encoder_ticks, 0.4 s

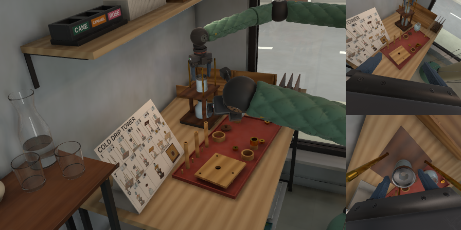R joints 93 34 -96 77 -87 86 -82, 940 -202 255, 0 0 -100, -82 -58 0, 75. L joints 91 77 -82 95 134 -72 -62, 760 486 431, 17 -75 -64, -97 -22 0, 110. Torso joints 758. Camera 710 1385 927, 21 -85 -49, -98 -20 -9
3104,2438,952,2928,1058,3022,1112,75,3086,2919,1113,3129,3574,1225,1339,110,758

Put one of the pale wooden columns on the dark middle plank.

3117,2437,959,2932,1065,3038,1116,75,3086,2920,1113,3130,3574,1225,1339,110,758
